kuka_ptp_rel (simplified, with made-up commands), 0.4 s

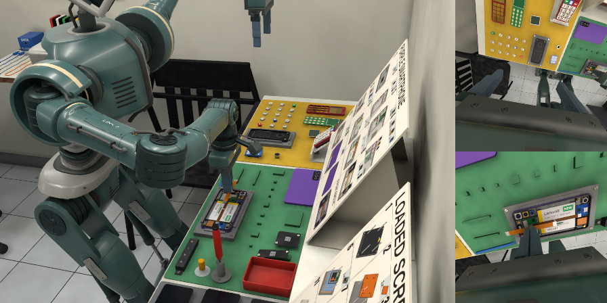R joints 84 23 -100 112 -99 81 -89, 357 -35 51, 0 0 -100, -1 -100 0, 1. L joints -12 122 30 110 125 -92 33, 365 337 320, 0 0 -100, 0 -100 0, 110. Torso joints 367. Base. Camera 698 -992 759, -28 81 -51, 95 29 -7

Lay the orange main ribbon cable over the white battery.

R: PTP_REL {A1 0.03, A2 8.97, A3 -1.03, A4 3.38, A5 -0.99, A6 -1.19, A7 -5.39}
R: GRIP(0.0)
